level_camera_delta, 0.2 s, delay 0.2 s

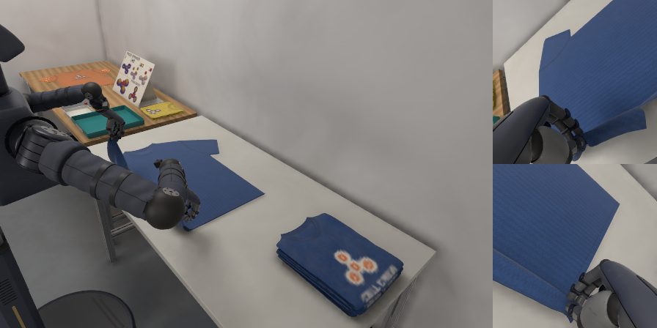R -199 804 935, -26 94 -22, 71 34 62, 0, tips 16 43 122, 21 57 125, 4 58 124, -12 54 122, -28 55 109. L -546 694 1299, -22 96 -18, -73 -28 -63, 0, tips 16 -45 122, 21 -59 125, 4 -56 124, -13 -53 122, -28 -55 109. Base. Camera 876, 2 52 85, 100 -5 0

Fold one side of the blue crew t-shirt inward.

R514499512496500504500t504525486i499484493m501494497r500500500l500500500 L547498541498500503500t502474486i499517493m500507497r500500500l500500500
